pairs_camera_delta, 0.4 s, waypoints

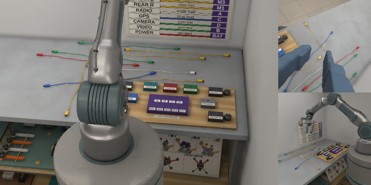R -147 -303 1738, -53 79 32, -50 -59 63, 31. Base. Camera 1964, -3 -76 -65

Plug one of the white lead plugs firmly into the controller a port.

position x=-55 y=-9 z=+44 rotation rx=-3.5 ry=+3.8 rz=+25.0 grip=-3 | base forward=+0 left=+0 turn_left=+0.0
